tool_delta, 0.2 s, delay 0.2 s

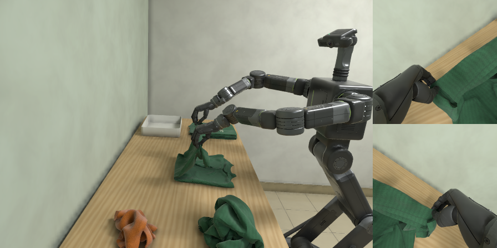R 86 450 1503, -21 98 -6, -98 -21 5, 0, tips 14 49 120, 18 58 125, 3 56 124, -13 52 121, -28 54 109. L 84 483 1262, -21 98 8, 98 21 -4, 0, tips 16 -48 120, 17 -61 125, 4 -57 124, -12 -53 122, -28 -55 109. Base. Camera 678, 1 29 96, 100 -5 0

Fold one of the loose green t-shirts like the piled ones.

R500501501500500500501t506524486i501480491m502492496r500500500l500500500 L500499501t504477487i502522491m501508496r500499500l500499500 B560490501
